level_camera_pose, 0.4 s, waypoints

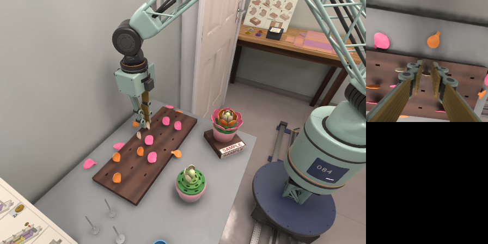R -146 573 618, 3 100 -1, 46 -1 89, 21. Camera 636, 2 68 73, 100 -3 0
R464643404503600499546499589021

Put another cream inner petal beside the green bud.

R465633401502600499518500598021
